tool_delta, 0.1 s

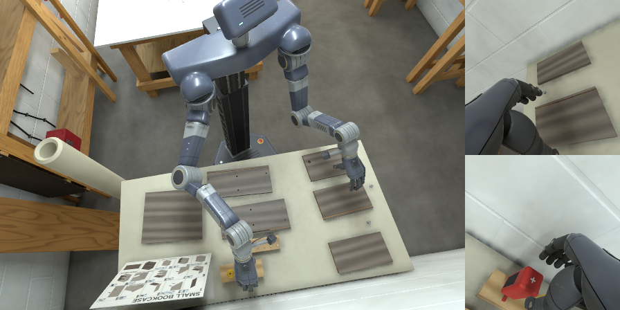R -11 995 -38, 0 100 0, 15 0 -99, 62, tips 15 8 124, 21 85 126, 4 85 125, -12 86 122, -27 88 109. L 400 1031 325, 0 100 0, -48 0 88, 96, tips 15 12 123, 21 -106 124, 4 -106 125, -13 -107 122, -28 -104 102. Base. Camera 2031, -7 91 40, 100 8 0

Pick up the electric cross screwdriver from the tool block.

R501501507500500501499t500500500i500500500m500500500r500500500 L500500500500500500500
